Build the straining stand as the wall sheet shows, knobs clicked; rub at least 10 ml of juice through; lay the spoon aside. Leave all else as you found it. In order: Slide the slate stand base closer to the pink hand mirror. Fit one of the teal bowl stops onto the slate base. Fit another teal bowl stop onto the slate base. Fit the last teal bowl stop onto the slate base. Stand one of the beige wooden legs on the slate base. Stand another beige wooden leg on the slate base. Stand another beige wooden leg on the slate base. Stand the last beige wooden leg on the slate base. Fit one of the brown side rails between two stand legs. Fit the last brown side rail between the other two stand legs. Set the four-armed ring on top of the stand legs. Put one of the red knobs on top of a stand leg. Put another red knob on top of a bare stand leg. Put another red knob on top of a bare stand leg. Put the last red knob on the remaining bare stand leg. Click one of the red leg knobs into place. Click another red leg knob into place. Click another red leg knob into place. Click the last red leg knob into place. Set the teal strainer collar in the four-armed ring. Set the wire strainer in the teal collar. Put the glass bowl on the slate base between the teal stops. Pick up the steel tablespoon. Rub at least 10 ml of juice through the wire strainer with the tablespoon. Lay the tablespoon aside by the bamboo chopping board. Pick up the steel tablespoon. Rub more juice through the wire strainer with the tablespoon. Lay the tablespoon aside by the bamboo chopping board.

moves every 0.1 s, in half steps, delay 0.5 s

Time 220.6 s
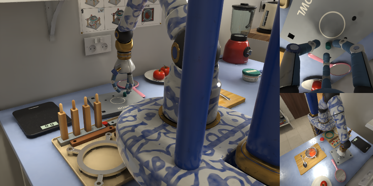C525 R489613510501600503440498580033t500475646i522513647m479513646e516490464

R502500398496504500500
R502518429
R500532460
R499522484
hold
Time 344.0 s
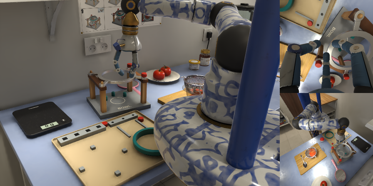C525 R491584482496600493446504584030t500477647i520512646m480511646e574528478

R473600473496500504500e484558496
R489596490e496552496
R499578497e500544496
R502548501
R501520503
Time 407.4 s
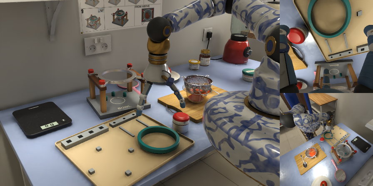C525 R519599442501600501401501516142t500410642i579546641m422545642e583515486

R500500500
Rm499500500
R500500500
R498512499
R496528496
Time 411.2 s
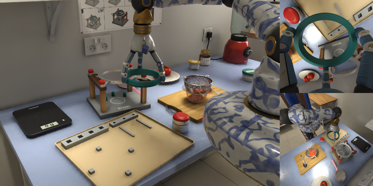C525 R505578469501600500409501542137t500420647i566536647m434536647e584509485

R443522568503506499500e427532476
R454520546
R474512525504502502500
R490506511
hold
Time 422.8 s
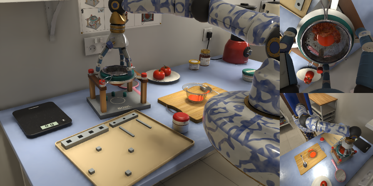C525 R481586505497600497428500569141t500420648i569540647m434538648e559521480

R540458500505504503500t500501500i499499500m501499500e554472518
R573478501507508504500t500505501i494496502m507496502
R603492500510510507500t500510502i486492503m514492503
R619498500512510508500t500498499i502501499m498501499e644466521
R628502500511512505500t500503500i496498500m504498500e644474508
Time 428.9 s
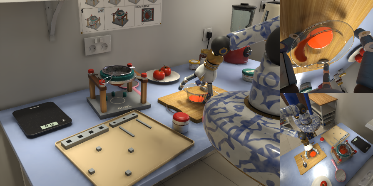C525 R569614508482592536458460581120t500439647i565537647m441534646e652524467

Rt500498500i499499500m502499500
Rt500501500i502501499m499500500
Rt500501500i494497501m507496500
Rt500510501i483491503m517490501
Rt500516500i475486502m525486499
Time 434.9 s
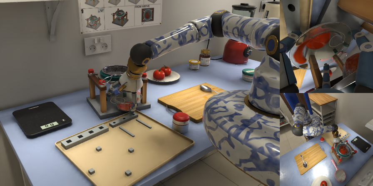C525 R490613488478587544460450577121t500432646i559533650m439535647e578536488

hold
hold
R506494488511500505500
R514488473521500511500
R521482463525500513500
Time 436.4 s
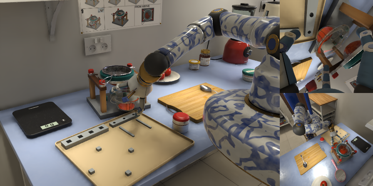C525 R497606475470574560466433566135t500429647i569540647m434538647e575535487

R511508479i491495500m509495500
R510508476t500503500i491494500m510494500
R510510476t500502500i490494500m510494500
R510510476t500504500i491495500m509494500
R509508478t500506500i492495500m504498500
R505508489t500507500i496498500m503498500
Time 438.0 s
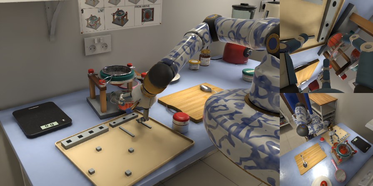C525 R500612467470574560466433566085t500446647i543525647m458524647e572540486

R482498531i501501500m498501500e508502502
R484500532
R485500530m501500500
R485500530m501500500
R486500527
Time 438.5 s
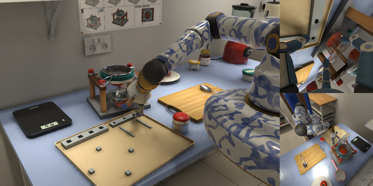C525 R496612476470574560466433566082t500450647i543524646m458524646e573537486

R495500511
R502498496
R501498498
R495500509
R493500514
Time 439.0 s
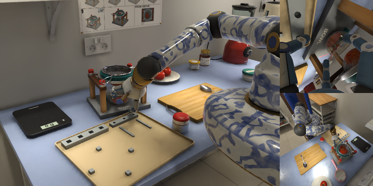C525 R491612484470574560466433566084t500450647i544525646m456525646e575537487

R493500514
R495500509
hold
Ri499500501
hold
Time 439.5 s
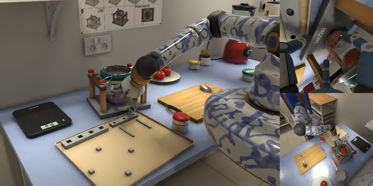C525 R490612486470574560466433566084t500450647i544525646m456525646e575536487

R502500496t500503500i497498500m503498500
R514500476t500508497i493495498m507496498
R527498451t500512492i490494493m510494493
R535494435t500512490i490494490m510494490
R540494430498498499500t500512489i489494488m511494488e496506498
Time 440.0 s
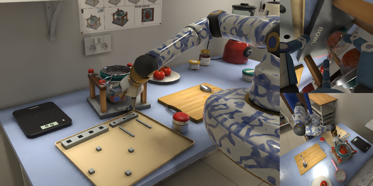C525 R489612488470574560466433566084t500450647i544525646m456525647e575536487

R547492443494496495500t500510493i490494492m510494492e513500505
R554490464487492491500i490495496m509494496e538488508
R560486488479488485500i492495499m505497499e569474515
R566484502471486481500t500502500i495497500m504498500
R571484511470484480500t500503500i497498500m504498500
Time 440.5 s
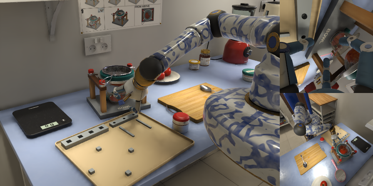C525 R494611479470574560466433566059t500463639i533519640m467519640e574536487

R573484519471480478500t500505500
R582488528473474478500t500503499i498499499m501499499e615456491
R591490537476466477500t500505498i494496496m505497497e619460482
R598494550480456477500t500499500i499500500m501500500e615460473
R601500558486450479500t500502499i496498498m505497498e605462466
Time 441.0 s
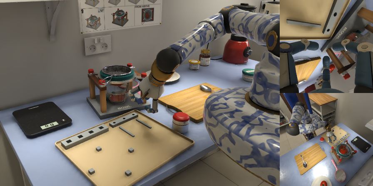C525 R510609470473585545454447571033t500473633i520511633m479512632e588531489

R603504561489450481500t500500501i503502502m498501502e593470462
R603504563489450481500e574478464
R601506562490448479500e556486470
R602508560492444480500e548490472
R603508559495442484500e546494472
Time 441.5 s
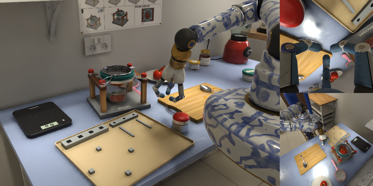C525 R534606478484597518426476562022t500479631i515509631m484509631e619519485

R604510555495440488500e549500469
R605512553497438492500e550510467
R603514550502436496500e553510462
R597516547503436499500e548514464
R587514540501442498500e538514470
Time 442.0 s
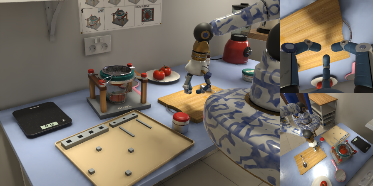C525 R563608493496600502402495520026t500479632i518510633m482510633e639514476

R570512531501454498500e525510477
R551508523501466498500e517506484
R525504513501480498500
R507502504
hold
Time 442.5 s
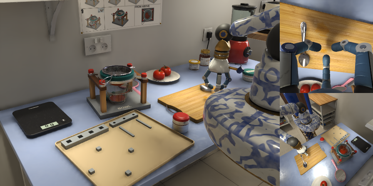C525 R591612507500600499407500462026t500479632i518510633m482510633e653517466

hold
R499518502
R500538504500502500500
R500540504
R499532502
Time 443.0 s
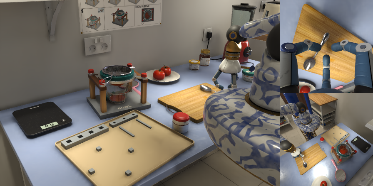C525 R603614512501600499421500439026t500479632i518511633m482510633e657519462

R500526500e501522503
R499520502
R500510500
hold
R500500500
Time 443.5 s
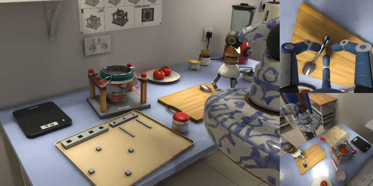C525 R603620513501600499420500440026t500479632i518511633m482510633e656522464

hold
R500500500t500503500i498499500m503499500
Rt500505500i496497500m505498500
Rt500505500i496497500m505497500
Rt500504500i496497500m504497500
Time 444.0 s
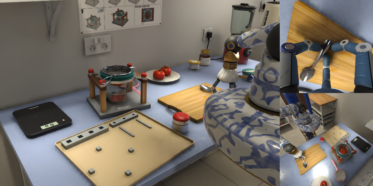C525 R603624513501600499420500440026t500479632i518511633m482510633e656525465

Rt500504500i495498500m504497500
Rt500498500i495497500m500500499
Ri495497499
Ri495496499m499500499
Ri495497499
Ri496497500
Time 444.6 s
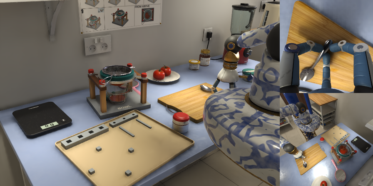C525 R603624513501600499420500440016t500484633i515508633m486508633e656525465

Ri496497500
Rt500502499i499498498m502499499
Rt500505498i497497496m504497497
hold
R500498500m503498498
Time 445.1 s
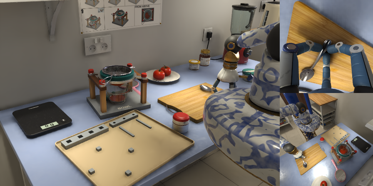C525 R603624513501600499420500440013t500481633i508505633m487508632e656525465

R500486500
R500472500
R500466500
R500468500
R500480500
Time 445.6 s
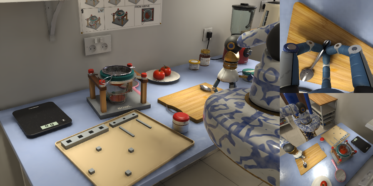C525 R603624513501600499420500440008t500483632i505505632m490506630e656525465

hold
hold
hold
R494468499497504501500t500504498i498496498m502499499e502490496
R485434499495508502500e497474496
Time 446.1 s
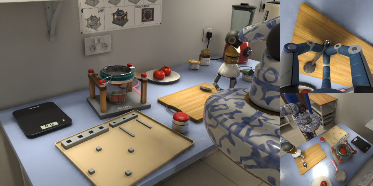C525 R603618513501600499420500440007t500483633i505505631m490506630e656521463

R466422496489516504500e487466504
R445424494483524507500e473472518
R423430492478532509500e460480531
R406436491474536507500e449486539
R398442489473536509500e445496542
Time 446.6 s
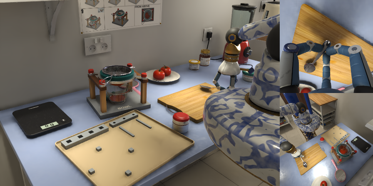C525 R602614513501600498419500441007t500483633i505505631m490506630e656519463

R396442488473536509500e448498536
R399440487475536510500
R398440489475536510500
R396440488475536510500
R397442486475536510500e450498524
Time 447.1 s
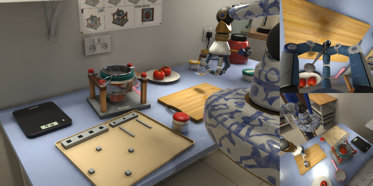C525 R585594511493598483408487463007t500483633i505505631m490506631e648512469

R399442487475534510500e453502521
R399442487475534510500e455500518
R399442487476536508500e457496514
R399442487475538510500
R396446488472542511500
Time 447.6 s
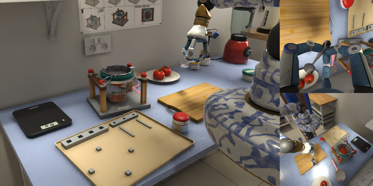C525 R556577508477591465403476501007t500483633i505505631m490506631e633509478

R395452490470544511500
R393456491472542511500
R392462492475538510500e457506510
R386470494474538512500
R385478498474542512500
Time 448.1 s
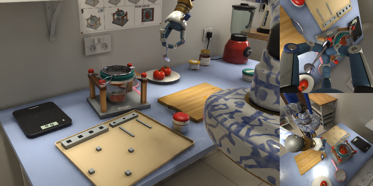C525 R527561504457579456412474540007t500483633i505505631m490506631e619508483

R385482498472546511500
R389488498471546512500
R411506498477538511500
R438526498485526508500
R467550499493514505500
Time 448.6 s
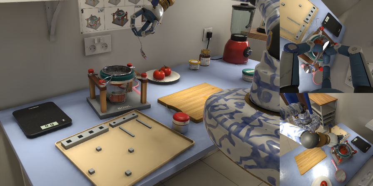C525 R496549502434563458436483575007t500483633i505505631m490506631e606509485

R487566503499506502500e497540510
R499566502e502542510
R500556500
R500534500
hold
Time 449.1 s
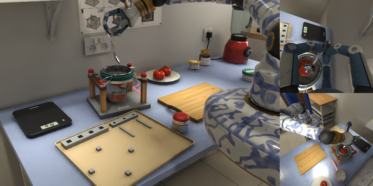C525 R469548501417549472467500595007t500483633i505505631m490506631e595510486

hold
hold
R488526496
R479552492
R485548495
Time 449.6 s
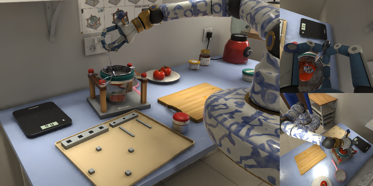C525 R467563502416547473470500595007t500483633i505505631m490506631e594520489

R500530500
R521512506
R530500511
R507500504
R475506492
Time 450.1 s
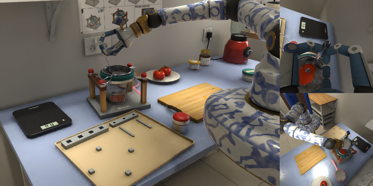C525 R465569501416548473470500595007t500483633i505505631m490506631e592523489

R456504485
R462496487
R494498499
R529502510
R546496515
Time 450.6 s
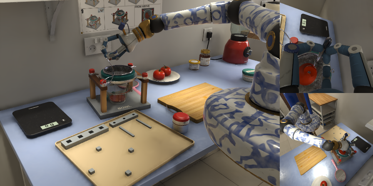C525 R467572502416548474470500595007t500483633i505505631m491506630e594525489

R541492512
R506498501
R471508492e476510499
R454504485e461510498
R462496487
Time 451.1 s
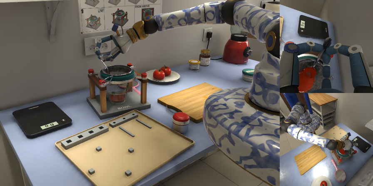C525 R463573500416548474470500595007t500483633i505505631m491506630e590525489

R495498497
R529502510
R546498515
R539494511
R506500501
